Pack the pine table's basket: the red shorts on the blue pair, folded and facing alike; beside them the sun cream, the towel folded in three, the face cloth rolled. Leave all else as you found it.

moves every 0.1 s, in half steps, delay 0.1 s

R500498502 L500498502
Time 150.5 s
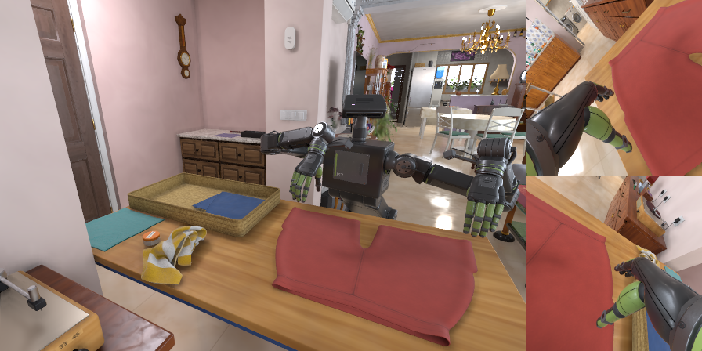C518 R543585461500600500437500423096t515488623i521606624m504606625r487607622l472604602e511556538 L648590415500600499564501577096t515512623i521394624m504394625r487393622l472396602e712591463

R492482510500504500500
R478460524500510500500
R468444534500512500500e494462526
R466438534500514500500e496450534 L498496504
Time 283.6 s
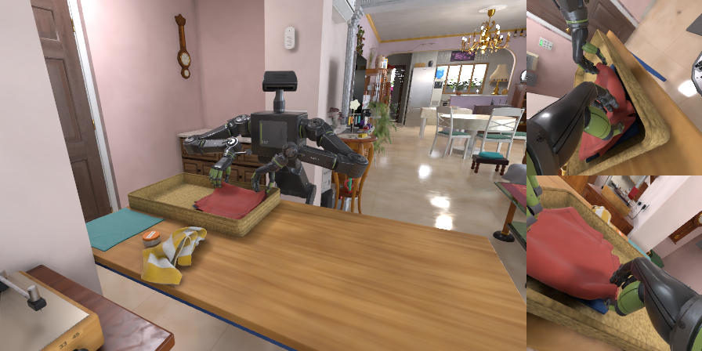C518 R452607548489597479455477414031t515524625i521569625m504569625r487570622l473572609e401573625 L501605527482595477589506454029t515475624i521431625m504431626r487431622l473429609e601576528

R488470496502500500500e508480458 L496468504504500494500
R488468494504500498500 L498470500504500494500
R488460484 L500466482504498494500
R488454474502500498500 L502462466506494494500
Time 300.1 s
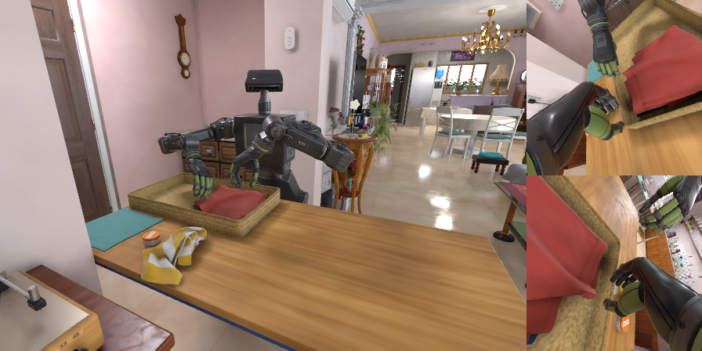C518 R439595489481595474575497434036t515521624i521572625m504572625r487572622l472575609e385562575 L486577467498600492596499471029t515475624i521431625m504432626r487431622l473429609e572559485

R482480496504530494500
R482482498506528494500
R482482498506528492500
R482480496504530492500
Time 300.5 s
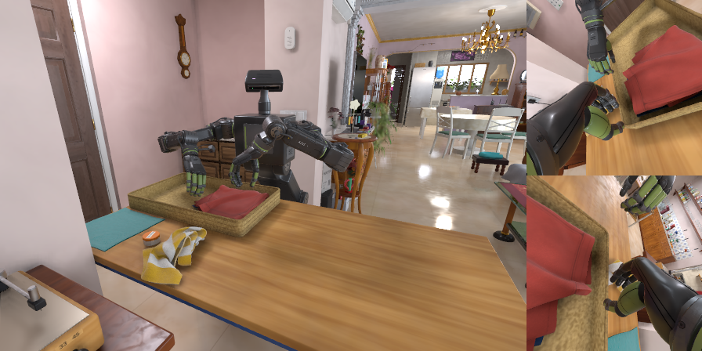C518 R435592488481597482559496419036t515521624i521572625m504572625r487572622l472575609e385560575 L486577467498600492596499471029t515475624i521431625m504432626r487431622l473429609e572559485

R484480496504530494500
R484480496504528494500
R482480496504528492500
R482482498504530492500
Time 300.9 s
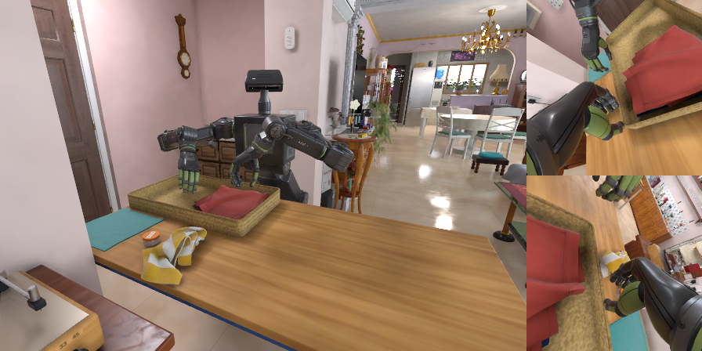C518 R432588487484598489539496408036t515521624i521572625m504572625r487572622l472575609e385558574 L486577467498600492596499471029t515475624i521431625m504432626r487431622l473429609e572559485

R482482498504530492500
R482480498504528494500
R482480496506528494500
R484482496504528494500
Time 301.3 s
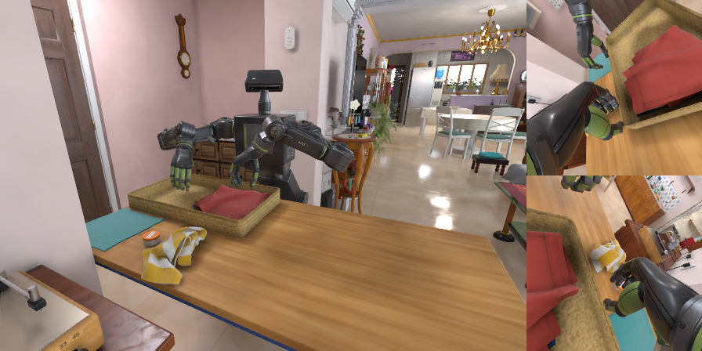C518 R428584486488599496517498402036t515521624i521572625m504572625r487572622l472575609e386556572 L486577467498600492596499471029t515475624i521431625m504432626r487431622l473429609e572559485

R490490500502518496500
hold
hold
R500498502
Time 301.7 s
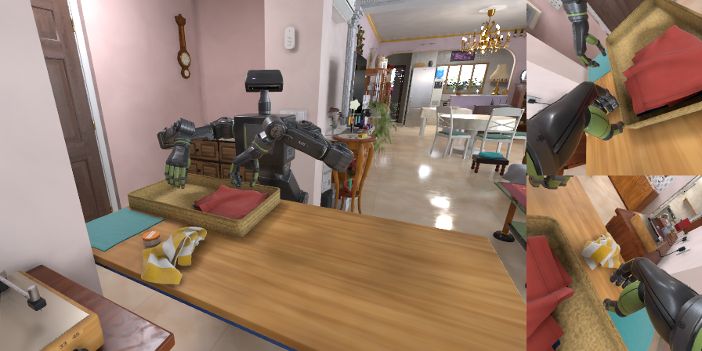C518 R425582486491600499504500400036t515521624i521572625m504572625r487572622l472575609e386555571 L486577467498600492596499471029t515475624i521431625m504432626r487431622l473429609e572559485

R498498498500500500500t500494500i500506500m500506500r500506500l500506500
R490504484500506498500t500483500i500518500m500516500r500517500l500517499e504494492
R480512468500514496500t500476500i500523500m500520501r501518501l500522497
R474516460500516496500i500518500m500518500r500516500
R472518458498516496500m500511500r500511499
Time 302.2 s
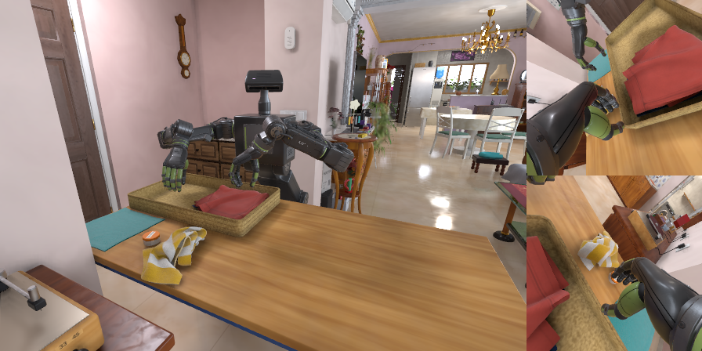C518 R423584482492600500499500400065t515507625i521588626m504586626r487587622l472591608e387554569 L486577467498600492596499471029t515475624i521431625m504432626r487431622l473429609e572560485

R474516458498516496500
R474516460498516496500
R474516460498516496500r500501500
R474516460498516496500
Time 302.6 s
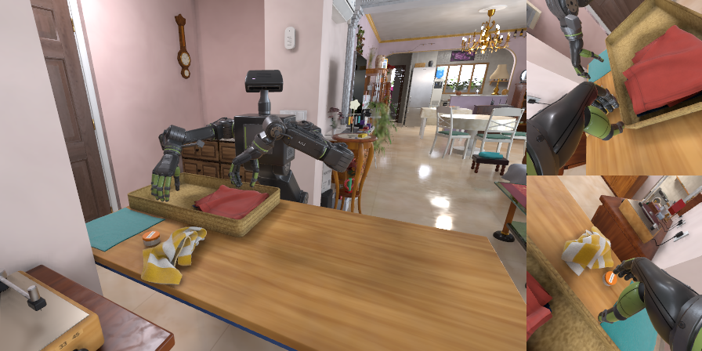C518 R417588472496600500487500401085t515497624i521597626m504597626r487597621l472598606e390556565 L486577467498600492596499471029t515475624i521431625m504432626r487431622l473429609e572559485

R474514458498516496500
R474516460498516496500
R478522466498514498500
R482528472500510500500
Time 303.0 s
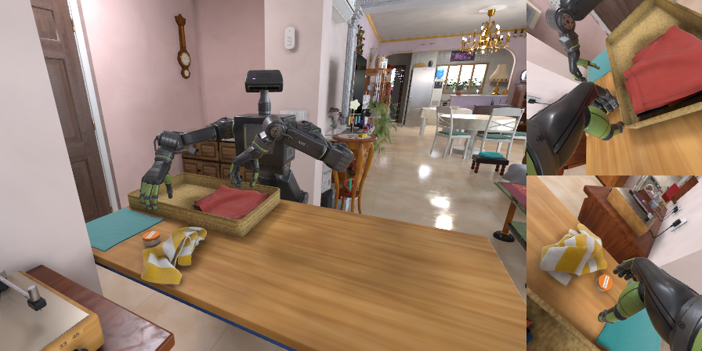C518 R412592463500600500475500403085t515496624i521597626m504597626r487597621l472598606e395558559 L486577467498600492596499471029t515475624i521431625m504432626r487431622l473429609e572559485

R486532472500508500500
R486532472498508500500
R484532472498508500500
R484530474498508500500
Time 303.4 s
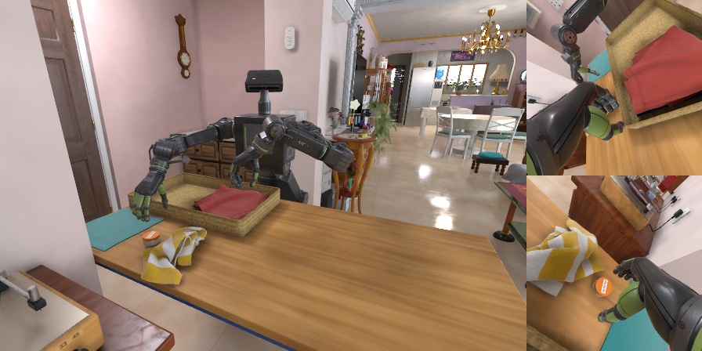C518 R408599456500600500468500405085t515496624i521597626m504597626r487597621l472598606e400560554 L486577467498600492596499471029t515475624i521431625m504432626r487431622l473429609e572559485

R486530474498508500500
R486530476500508502500
R492518486
hold
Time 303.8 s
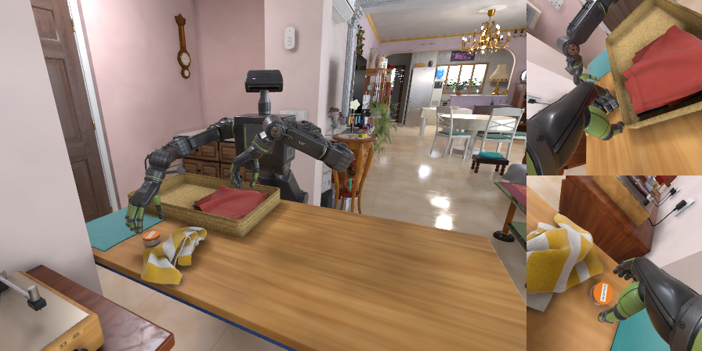C518 R405607450500600501463501407085t515496624i521597626m504597626r487597621l472598606e407562549 L486577467498600492596499471029t515475624i521431625m504432626r487431622l473429609e572559485

R498496502
hold
hold
R500508504
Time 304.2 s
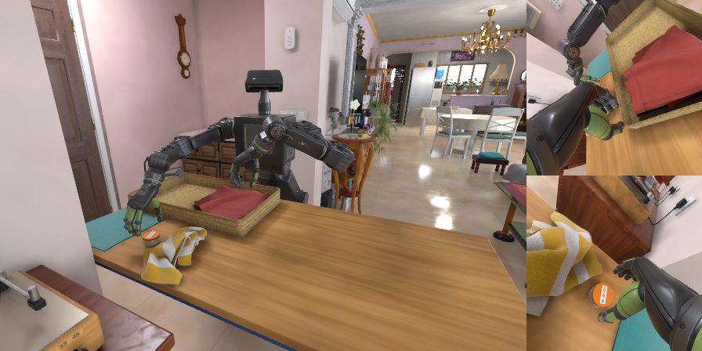C518 R404607449500600501462500407085t515496624i521597626m504597626r487597621l472598606e408562548 L486577467498600492596499471029t515475624i521431625m504432626r487431622l473429609e572559485

R500520504498502500500
R500524504
R498524504e502504502
R498524504e504506500
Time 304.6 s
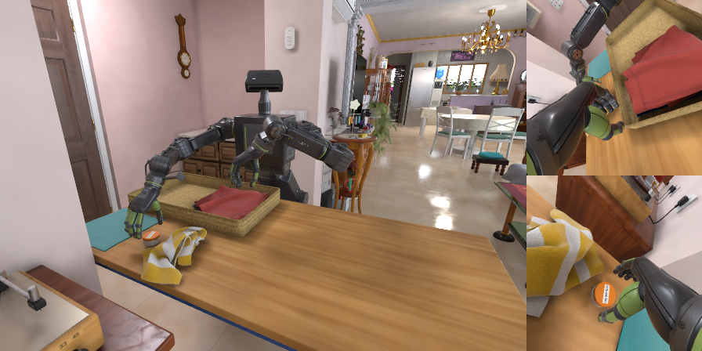C518 R404611449500600500462500408085t515497624i521597626m504597626r487597621l472598606e408564549 L486577467498600492596499471029t515475624i521431625m504432626r487431622l473429609e572559485

R498522504e504508502
R500524506500500498500e506514500
R498520504
R500514504
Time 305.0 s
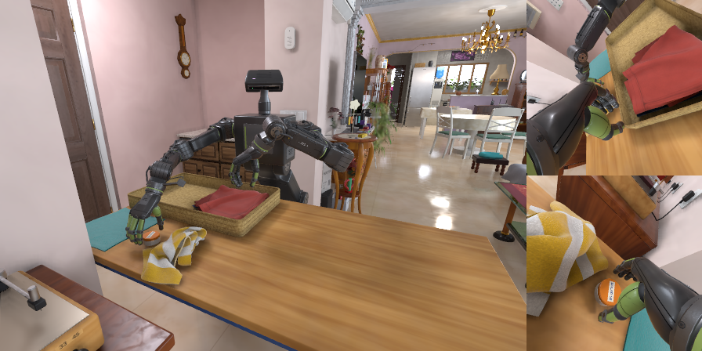C518 R404616449500600500462500408085t515496624i521597626m504597626r487597621l472598606e408565549 L486577467498600492596499471029t515475624i521431625m504432626r487431622l473429609e572559485

hold
hold
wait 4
R498496502
hold
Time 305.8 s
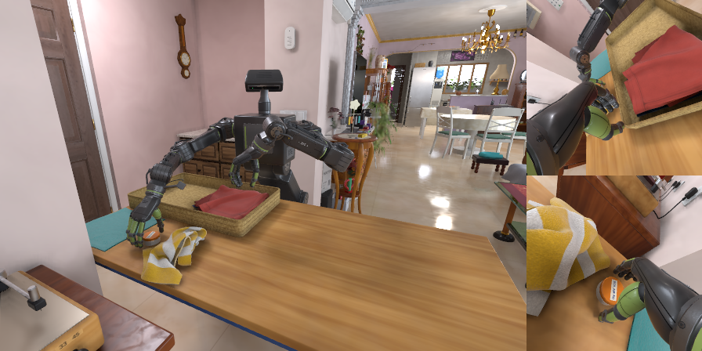C518 R404619449500600500462500408085t515496624i521597626m504597626r487597621l472598606e408566549 L486577467498600492596499471029t515475624i521431625m504432626r487431622l473429609e573559485

hold
hold
Rt500505500i500496500m500496500r500495500l500496502
hold
Ri500496500m500496500r500495500l500496502
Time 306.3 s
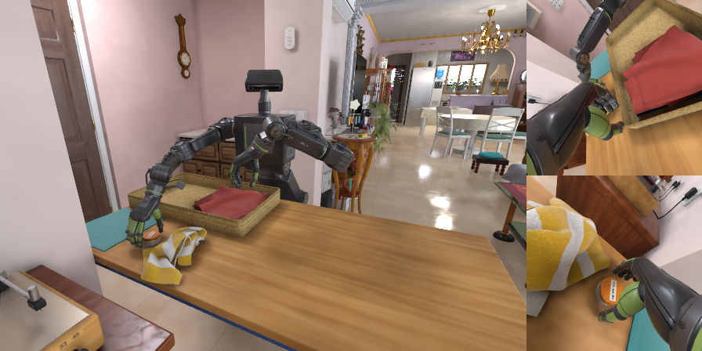C518 R404618449500600500462500408081t515499625i521594626m504595626r487595621l472596607e408566549 L486577467498600492596499471029t515475624i521431625m504432626r487431622l473429609e573559485

Rt500504500i500496500m500495500r500495500l500496502
R500498504t500504500i500496500m500495500r500495500l500496502
Rt500504500i500496500m500495500r500495500l500495501
Rt500504500i500496500m500495500r500495500l500495500
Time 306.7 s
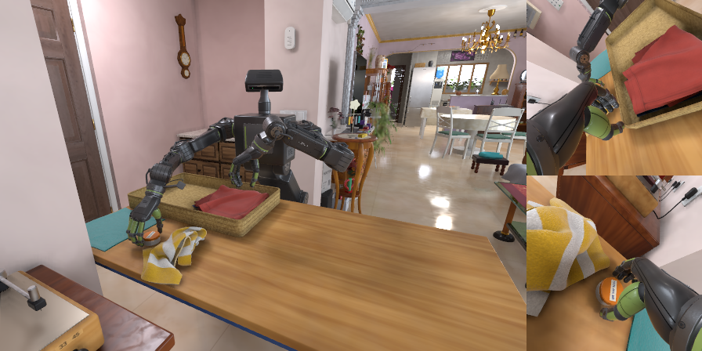C518 R404618449500600500462500408070t515504625i521589626m504589626r487589621l472590609e408566549 L486577467498600492596499471029t515475624i521431625m504432626r487431622l473429609e573559485

Rt500504500i500496500m500495500r500495500l500495500
Rt500504500i500496500m500495500r500495500l500495500
Rt500504500i500496500m500495500r500495500l500494500
Rt500504500i500495500m500495500r500495500l500495500
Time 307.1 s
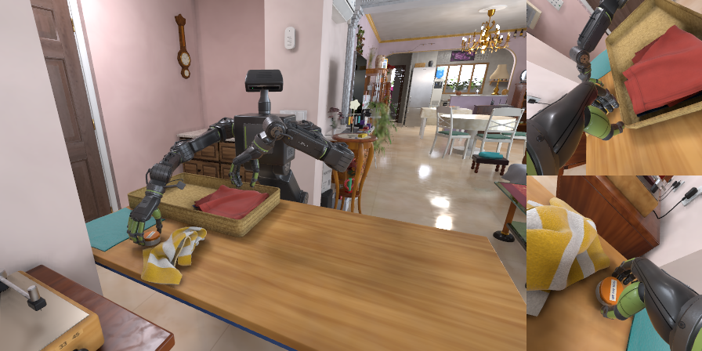C518 R404618449500600500462500408061t515509625i521585625m504583626r487583621l472583609e408566549 L486577467498600492596499471029t515475624i521431625m504432626r487431622l473429609e573559485

Rt500504500i500495500m500495500r500495500l500495500
Rt500504500i500495500m500494500r500495500l500494500
Rt500504500i500495500m500494500r500495500
Rt500499500i500495500m500494500r500495500l500495500
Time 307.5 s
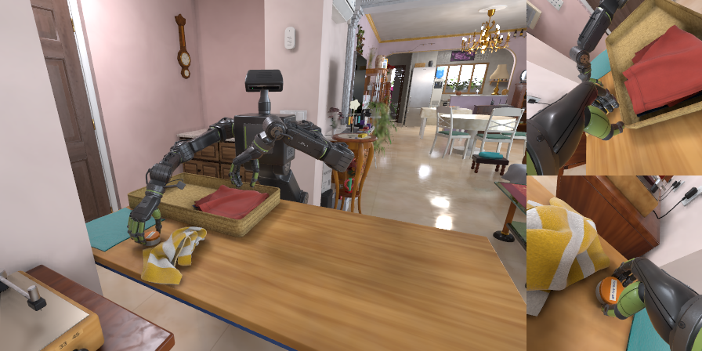C518 R404618449500600500462500408051t515512625i521579626m504577626r488576621l472576609e408566549 L486577467498600492596499471029t515475624i521431625m504432626r487431622l473429609e573559485

Rt500505500i500498500m500499500l500499500
Rt501514499i500496500m500499499
Rt501523497i500493499m500498499
Ri500490498m500495498
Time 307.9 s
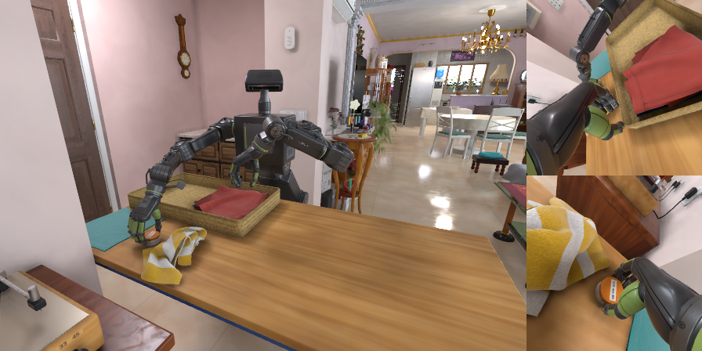C518 R404618449500600500462500408048t515514625i521578626m504576626r488572621l472574609e408566549 L486577467498600492596499471029t515475624i521431625m504432626r487431622l473429609e573559485

Rt501521496i500486498m500490498r500497500l500498500
hold
hold
hold
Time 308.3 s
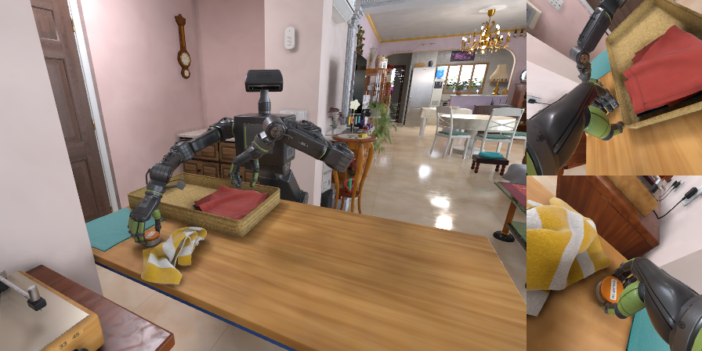C518 R404619449500600500462500408047t515515624i521578626m504576626r488570621l472572609e408566549 L486577467498600492596499471029t515475624i521431625m504432626r487431622l473429609e573559485

hold
R500472506
R502448508
R500438510
R502440512500498500500
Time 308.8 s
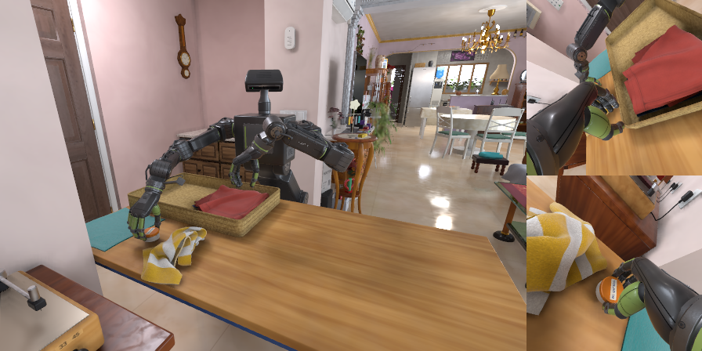C518 R404613450500600499462500408047t515515624i521578626m504576626r488569621l472572609e406564550 L486577467498600492596499471029t515475624i521431625m504432626r487431622l473429609e573559485

R500442524500490500500
R500446540500482500500
R498446546500478500500
R498448546500476500500e462480532
